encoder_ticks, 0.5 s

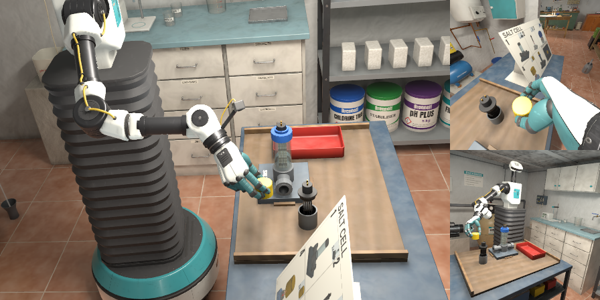R joints 2 54 83 12 -55 111, 478 -653 161, 62 1 -79, 2 -100 0, 38, tips 15 20 124, 24 72 125, 6 72 125, -10 43 56, -22 42 51. Torso joints 436. Base. Camera 439 -1656 949, -3 83 -56, 99 -2 -10
2075,2660,2995,2185,1427,3308,38,15,20,124,24,72,125,6,72,125,-10,43,56,-22,42,51,436,0,0,2048

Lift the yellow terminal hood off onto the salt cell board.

2135,2568,2784,2121,1577,3251,23,19,57,111,21,51,120,6,53,118,-10,42,56,-21,42,51,436,0,0,2048
